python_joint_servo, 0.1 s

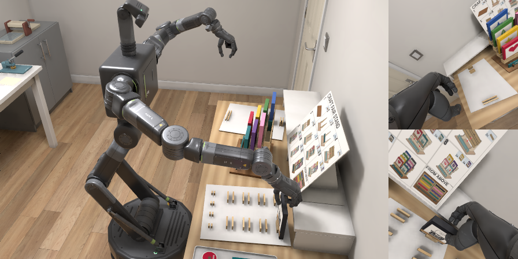R joints 76 36 -74 37 81 -49 -6, 684 -401 154, 0 0 -100, 100 8 0, 28, tips 15 25 125, 23 68 125, 6 68 126, -10 40 66, -21 39 59. L joints 143 95 -117 118 84 -81 24, 370 431 359, 0 0 -100, -100 0 0, 28, tips 15 -25 124, 23 -68 125, 6 -68 125, -10 -40 66, -21 -39 59. Torso joints 377. Base. Camera 533 -1375 1128, -15 81 -57, 98 18 -1
right.servo_j([1.327, 0.635, -1.284, 0.646, 1.405, -0.853, -0.112])
right.gripper.move(0.028)
right.move_thumb(0.015, 0.025, 0.125)
right.move_index(0.023, 0.068, 0.125)
right.move_middle(0.006, 0.068, 0.126)
right.move_ring(-0.010, 0.040, 0.066)
right.move_little(-0.021, 0.039, 0.059)
left.servo_j([2.499, 1.654, -2.037, 2.067, 1.463, -1.417, 0.425])
left.gripper.move(0.028)
left.move_thumb(0.015, -0.025, 0.124)
left.move_index(0.023, -0.068, 0.125)
left.move_middle(0.006, -0.068, 0.125)
left.move_ring(-0.010, -0.040, 0.066)
left.move_little(-0.021, -0.039, 0.059)
torso.move(0.377)
base.move(0.000, 0.000, 0.000)

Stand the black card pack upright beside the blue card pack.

right.servo_j([1.304, 0.621, -1.275, 0.621, 1.409, -0.829, -0.131])
right.move_thumb(0.015, 0.024, 0.125)
right.move_little(-0.021, 0.039, 0.060)
left.move_middle(0.006, -0.069, 0.125)
left.move_ring(-0.010, -0.041, 0.065)
left.move_little(-0.021, -0.039, 0.060)
